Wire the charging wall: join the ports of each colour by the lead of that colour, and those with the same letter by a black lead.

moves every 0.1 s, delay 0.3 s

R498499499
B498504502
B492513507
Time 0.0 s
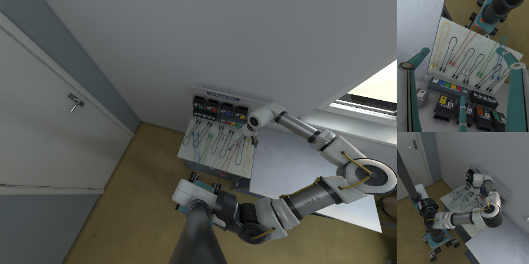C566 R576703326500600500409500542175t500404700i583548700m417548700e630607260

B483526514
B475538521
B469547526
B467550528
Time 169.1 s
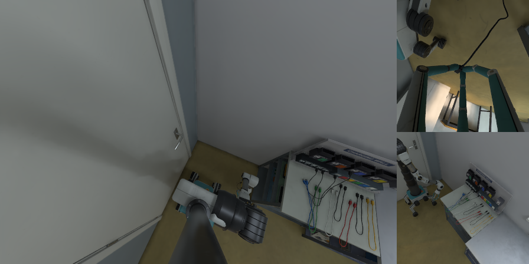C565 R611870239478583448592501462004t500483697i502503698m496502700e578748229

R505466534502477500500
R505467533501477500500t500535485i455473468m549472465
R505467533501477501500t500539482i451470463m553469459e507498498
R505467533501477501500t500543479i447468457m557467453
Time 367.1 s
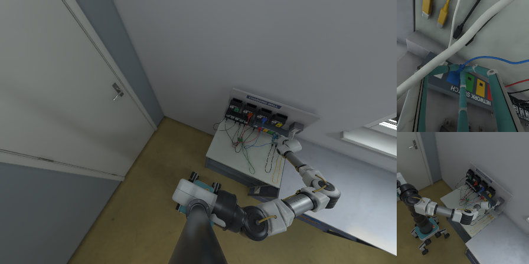C566 R678779364511581557405493530004t500484697i502503699m496503700e647669249

R498498501500500500500
R499498503501500502500
R500497505502500503500e498501507
R502497507502500504500e497503509
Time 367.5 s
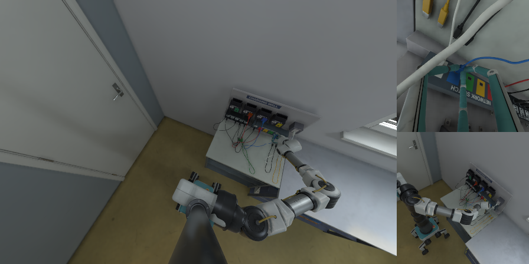C566 R678779364511582557405492530003t500485696i502504699m496503700e647669249

R502497509502500504500
R501497509502500503500
hold
hold
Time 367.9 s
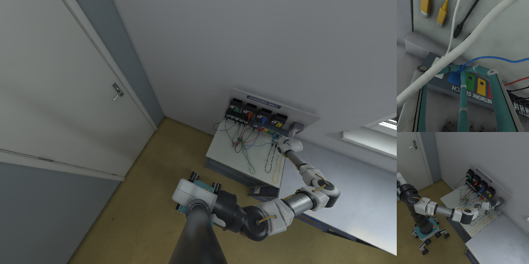C565 R679779365508581558405489530003t500486696i503504699m497504700e647668250

hold
hold
R499496509
R500496510501500500500
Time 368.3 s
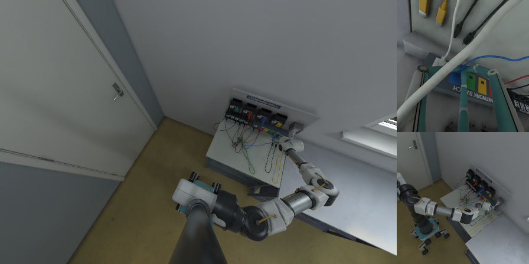C565 R680779366506581558406486530004t500486695i504505699m498505699e647669252

R500496511
R500496512502499500500
R499497510502499500500
R499496508
hold
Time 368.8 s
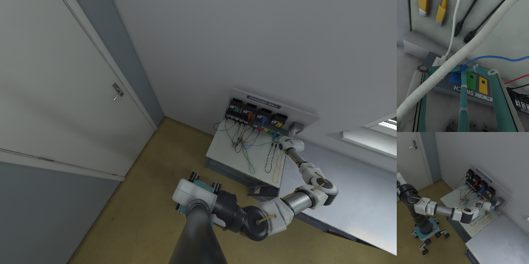C565 R680779366506581558406485530004t500486695i504505699m498505699e646669253

hold
R500496510
R500496511
R501496512
R501496513
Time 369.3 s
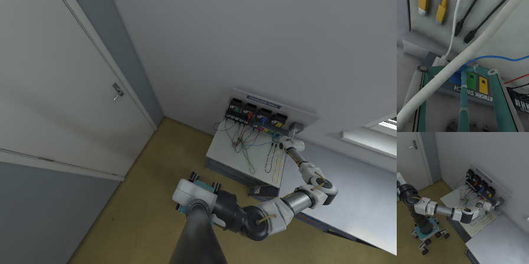C565 R680779367505581559406485530004t500487695i504505699m498505699e646669253

R501496513
hold
R498497506t500539481m552464456
R495499501
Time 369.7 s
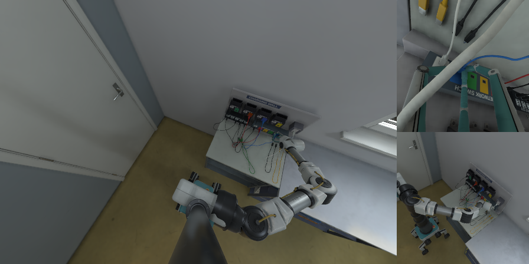C565 R681779368505581558406484530005t500487695i506505699m500506698e646670254

R495499500
R495499499i442465454
R495499500
hold
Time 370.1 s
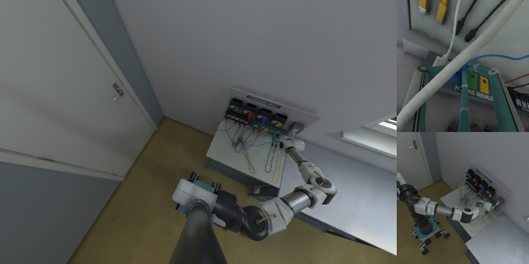C565 R680779367505581559406484530005t500487695i506505700m500506698e646670253

hold
hold
Rt500492500i500498500m495498501
Rt500488500
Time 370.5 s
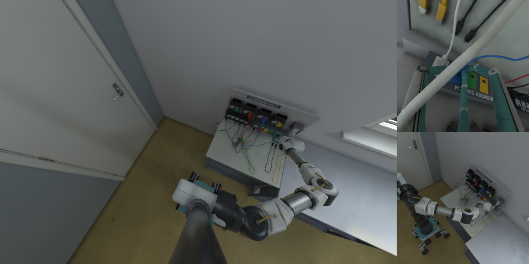C565 R680779366506580560406485529004t500487695i505505699m500505698e646669251

Rt500487500
Rt500493501
Rt500502502
Rt500506501i499498499m500498500
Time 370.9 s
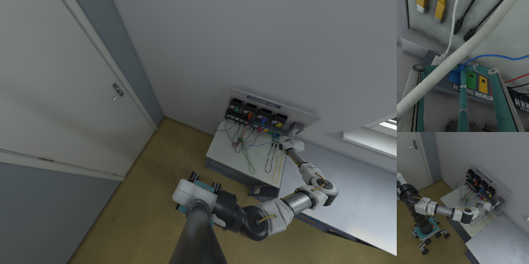C566 R679779366505580560406485529013t500475695i506504700m495504699e646669251

Rt500506501i498497499m500496500
Rt500503500i498496499
Rm501495499
Ri498496499
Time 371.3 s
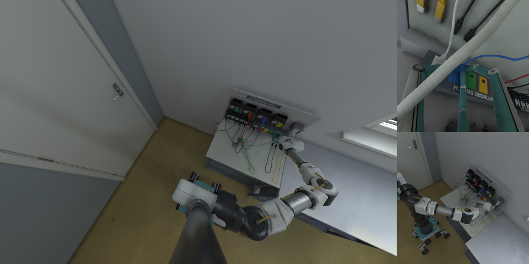C566 R679779366505580560406485529011t500478696i506504700m494504700e646669251

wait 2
R495489494
R492480489
R489473482
R487473477i500501500m501503500e509484471
R489481483t500498501
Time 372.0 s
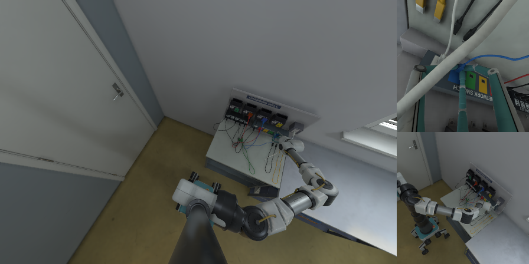C566 R678778365505580560405485529010t500479697i505502700m493502700e647668248

Rt500496502
R495497497t500495502
hold
Rt500498501
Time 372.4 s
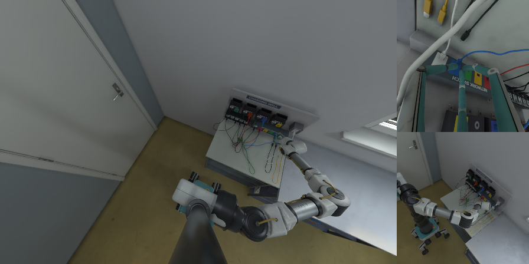C565 R676770360506580560406485529010t500478697i506503700m494502700e649664241

hold
hold
hold
R488494496496498500500t500505500i501501500m499501500
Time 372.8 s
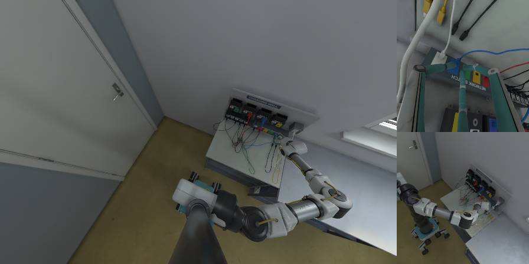C566 R675770360505580560406485529013t500474699i506503700m494503700e649664240

R476489492492496499500
R462482487486493499500t500505500m499501500
R452481482482492498500t500505500
R448483475480491498500t500505500
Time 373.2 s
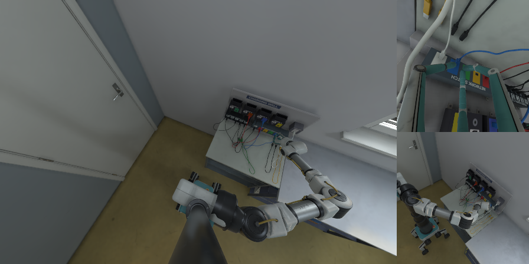C566 R675770359505581559405485529013t500475699i506504700m494503700e649663240

R446489468480490498500t500505500e500481502
R448495461481490499500t500505500e501490499
R450498458481490499500t500505500e500497496
R451501457481491499500t500505500
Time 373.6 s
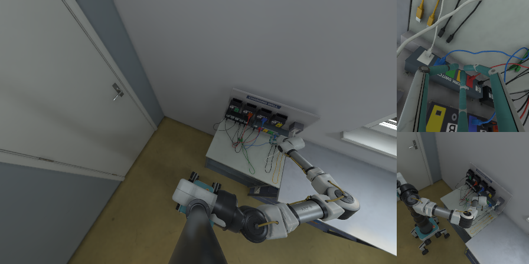C566 R658765351502591541403493522009t500483699i507504700m493504700e650655240

R451502459482491499500t500501500i499499499m502499499
R448512464485493499500t500506497i492495496m509495496
R447521473489494499500t500502500i501500500m500501500e497504517
R449530483493497499500m498502501
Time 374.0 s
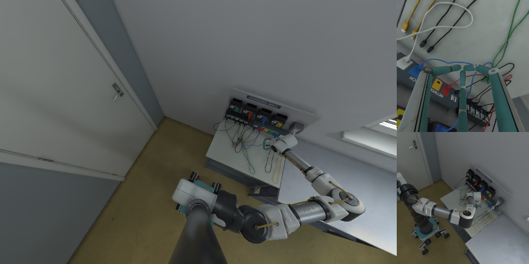C566 R643765338500597523401497513005t500489699i507504700m493504700e650655239

R452534492
R461530497
R471524498
R484513499
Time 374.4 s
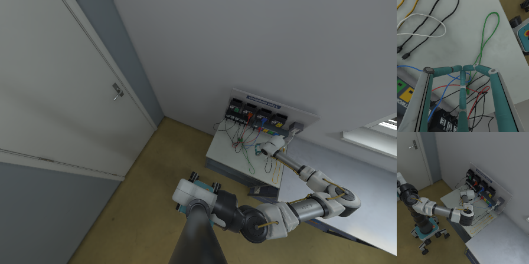C566 R624773327501600508400500505003t500492699i507504699m494504699e649656246

R492505500
hold
hold
hold
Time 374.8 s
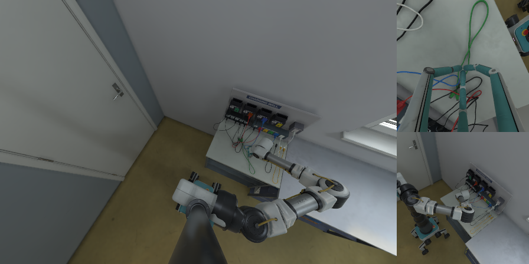C566 R616780326501600507400500505003t500492699i507504699m493504699e648660250

hold
hold
R500498500
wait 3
R499509503500498500500
R500519506500496500500
R500528508500495500500
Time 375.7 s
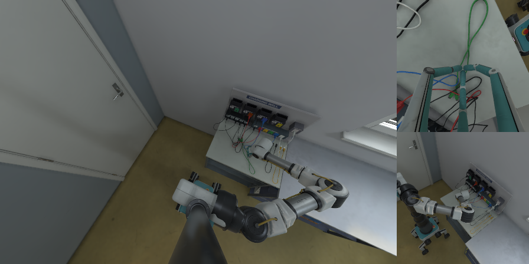C566 R615781326500600507400500505003t500492699i507504699m493504699e648660250

R500530508500495500500e494523510
R499526506500496500500e495523506
R499521502
hold
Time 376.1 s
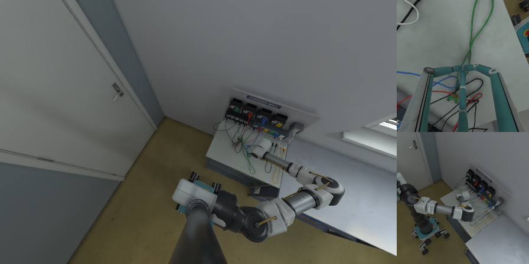C566 R616786328500600507400500502003t500492699i507504699m493504699e647663253

R499505499
hold
hold
R504502490500499500500
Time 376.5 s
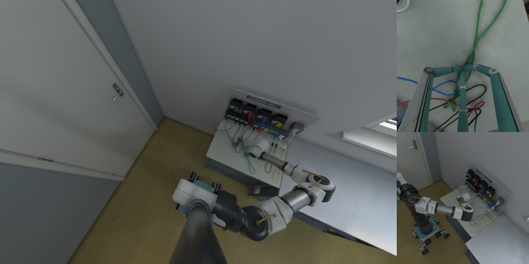C566 R616794330500600507400500498003t500492699i507504699m493504699e645669255

R510502479500497500500
R516502469500496500500i501500501
R518502463
R518502462t500498501i503500502
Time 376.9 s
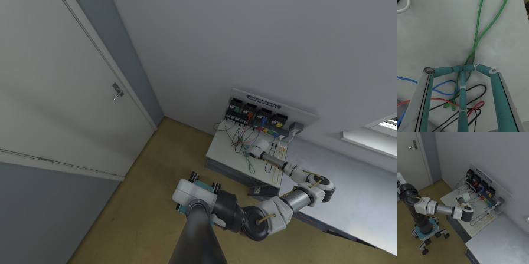C566 R617794329500600507400500498002t500493699i506504699m493504700e647669252

R518502462
R517502462499502500500m501499500e506503459
R517502461499505500500t500498501i505500502
R516502461499509500500
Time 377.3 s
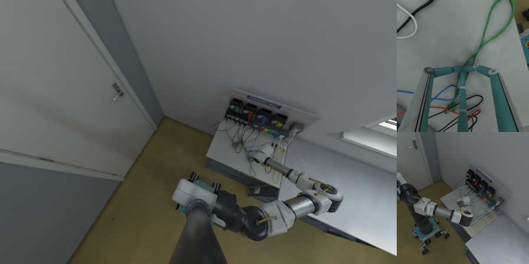C566 R623794318499600508400500494002t500493699i505504699m492505700e650668240

R515502461499512500500i506501502
R512503461499515500500t500498501
R508503461499517500500i506501502
R503502462499520500500i507501502
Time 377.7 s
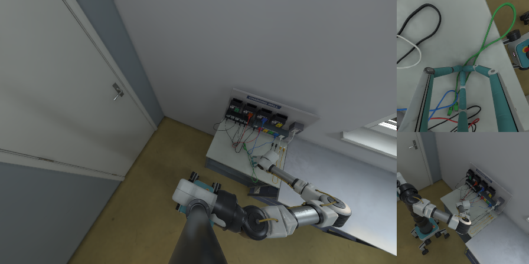C566 R629794306500600508400500501002t500492699i505504699m493504700e651669227

R499502464500521500500t500497501
R497503468500520500500i508501502
R496503473499517500500
R497503482499512500500
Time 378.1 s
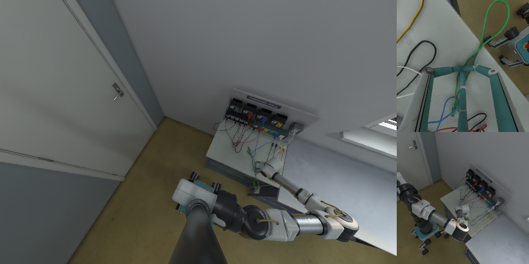C565 R632794295501600507402500521002t500492699i506504699m493504700e651668216

R497503489i507501503
hold
hold
Ri508502503
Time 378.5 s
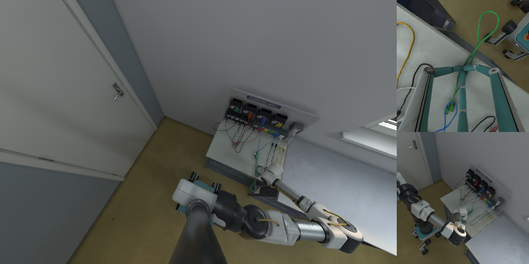C565 R632794288503600507407500538003t500492699i506504699m493504700e650668211

hold
hold
R488503502499506501500
R478503507499513501500
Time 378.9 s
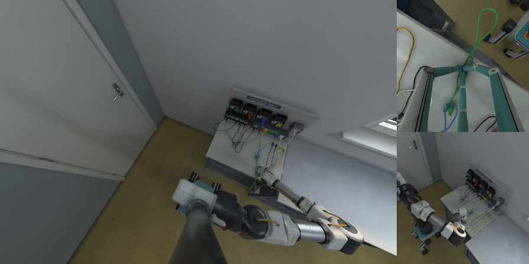C565 R631794287503600507408500539003t500492699i506503699m493504700e650668211

R467503513500519501500t500499501
R462503516500521500500t500501501i506506503e501511525
R459503517500522500500i505507503e500512530
R459503518500523501500t500502501i504507503
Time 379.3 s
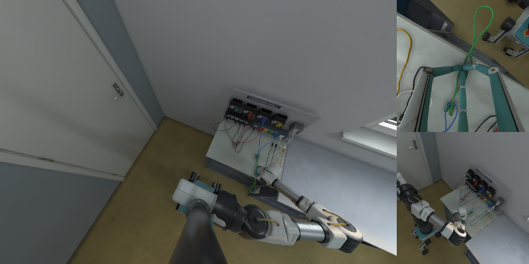C565 R628794289503600506411500547005t500489700i509500699m493504700e650669215

R459504518500523501500t500502500i504507502
R459504518500523501500t500502499i504507502
R460504518500523501500t500502499i504507502
R460503518501523501500
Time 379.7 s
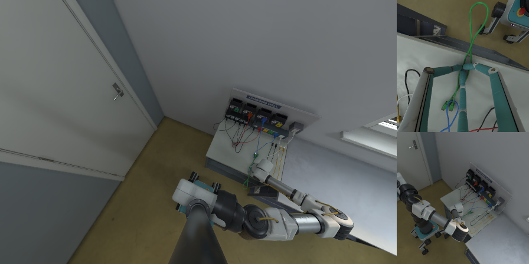C565 R617794294505600505424501565005t500490701i509502700m493504700e650672223

R460503518501523501500t500501500i505507503
R460503518500523500500i505506503
R460503518500523500500e489517534
R460503518500523500500
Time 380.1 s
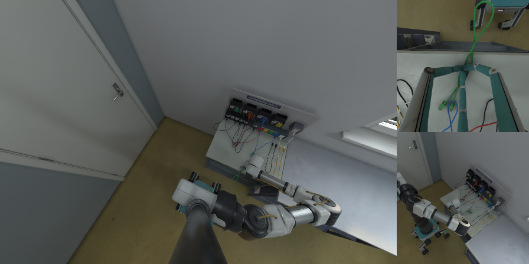C565 R603794301506600504447500585003t500492700i507504699m493504700e648680236

R461503519500523500500m499500500
R462503520500523501500i507505503
R463503521500523501500m501500499
R465503523500523501500i508505503
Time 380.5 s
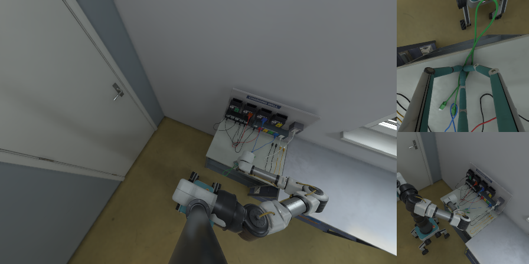C565 R592794307507600502468500595003t500492699i506505699m493504700e645684245

R466503524500523500500t500499500
R467503524500522500500i508504503m502498499
R470503520500520500500m503498499e482513524
R474502517500517500500t500499501i509504504m504497499
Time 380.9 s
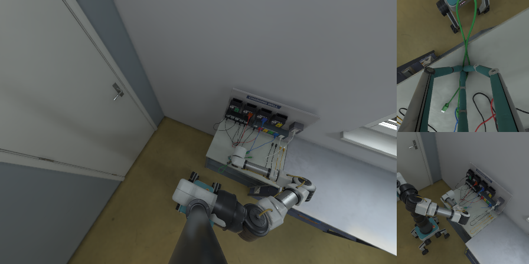C565 R581794314507600500494500600004t500493699i506505699m492505700e639690256

R482502510
Ri510504504m504496499
R495503500501502501500
hold
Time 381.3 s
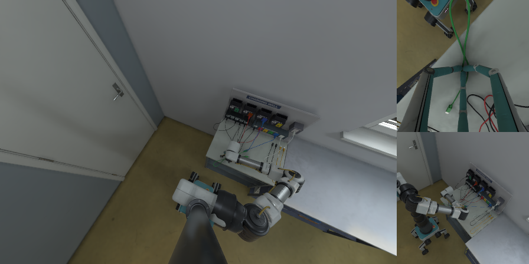C566 R571794322508600498520500598004t500492699i506504699m491506700e631696267

Rm503496499
hold
R497496498499500500500i510504504
R497484498
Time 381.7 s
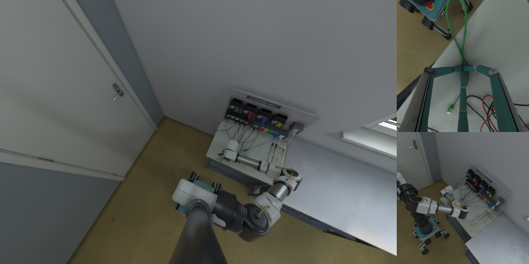C565 R570794323507600499522499597004t500492700i507504699m493505700e631696267

R504474499499498497500i509504503
R517470501500493492500i499499499m499500500
R530473502499489487500t500501499i493497497m498502500
R538478503499486484500i492496497
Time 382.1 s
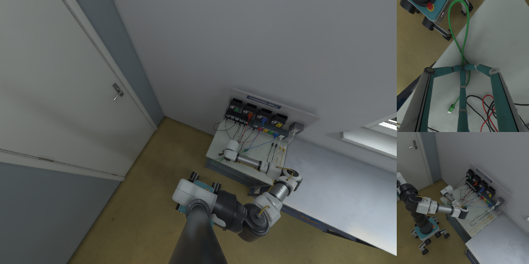C566 R570793322507600498522500597007t500491700i513507703m495502699e631696266

R541482504499486482500e506480505
R542484503499485482500e506480504
R538486502499486483500
R533488502499488485500
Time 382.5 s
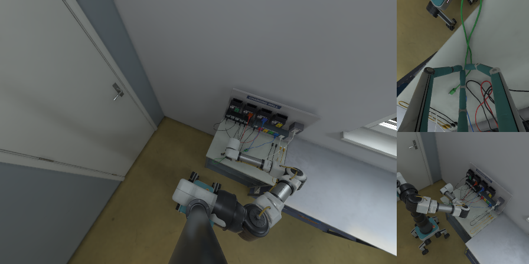C566 R581783323521598499510498600004t500492699i508505700m493504699e634688268

R523491501499492489500
hold
hold
R500499500
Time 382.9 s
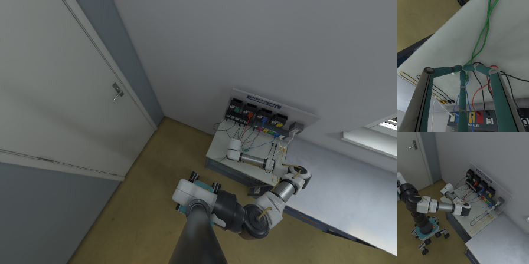C566 R594778324537593503495499600003t500492699i507504700m493504699e636684268

hold
hold
hold
hold
hold
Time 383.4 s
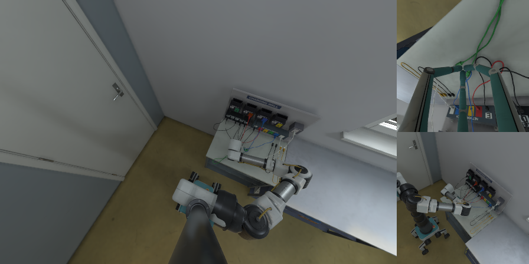C566 R598777324542591504491500600003t500492699i507504700m493504699e636683269

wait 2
R499499501500504498500
R501499502500508496500
R503498505500513493500
R505498506499517491500
R506498507499520490500
R507500507499520490500e483500524
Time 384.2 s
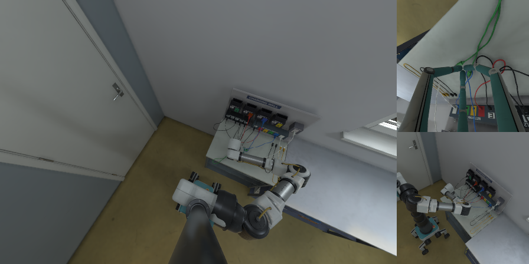C566 R599777325546589500499500600003t500492699i507504700m493504699e634684271

R513512509500516492500e486496521
R520524509500511494500e490499514
R524526506500506497500
R523519501
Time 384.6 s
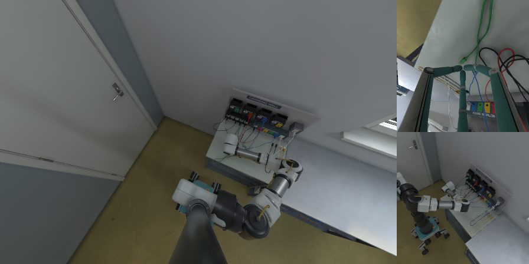C566 R602778327554583488521500598003t500492699i507504700m493504699e628685279

R515509499
hold
hold
hold
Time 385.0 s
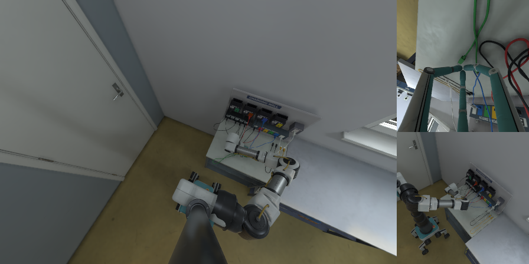C566 R610785328555582485527500596003t500492699i507504700m493504699e627686280

hold
Rt500483501i498499500m501499501
Rt500483500
Rt500486500
hold
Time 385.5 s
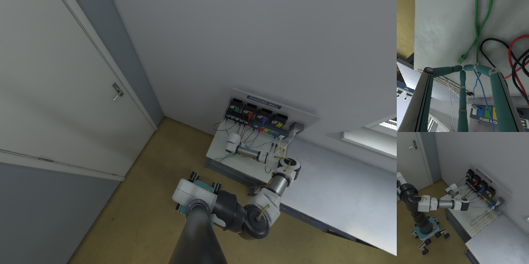C566 R611785328555582485527500596004t500491699i507504700m493504699e628686279

Rm501500499
hold
hold
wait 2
R499504499500500501500
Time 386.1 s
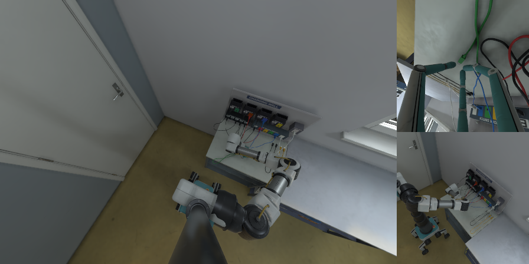C566 R611785328555582485527500596014t500473700i506503700m494503699e628686279

R499509499501500502500
R500514499501499503500
R500515499501499504500
R499515499501499504500
R499513499
R499508500501500502500
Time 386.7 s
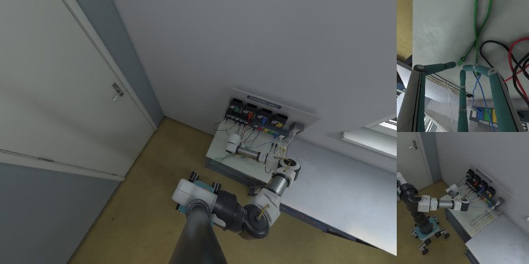C566 R611789328553584486526500597014t500473700i506503700m494503699e628688277

R499503500500500501500
R499500500
Ri500501500
hold
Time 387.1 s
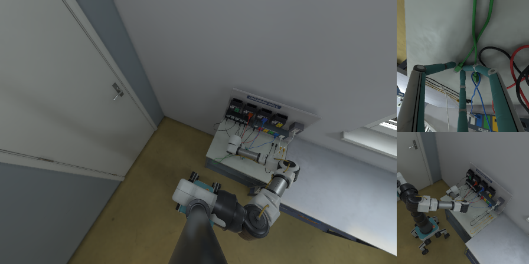C566 R611793328550585487526500597014t500473700i505503700m494503699e628689276

Ri501501500
R499499499t500505500i496498500m504498500
hold
Rt500505500m505498500
Rt500505500i494497499m506497499
